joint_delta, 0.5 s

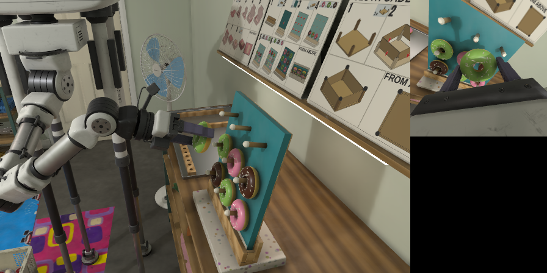R joints 20 56 -61 117 -98 60 -53, 611 415 1116, -6 94 -35, 75 27 60, 78. Torso joints 689. Base. Camera 1241 321 1430, -89 15 -44, 17 98 -2

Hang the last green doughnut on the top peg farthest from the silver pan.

R403521544330563425374499 B500500500
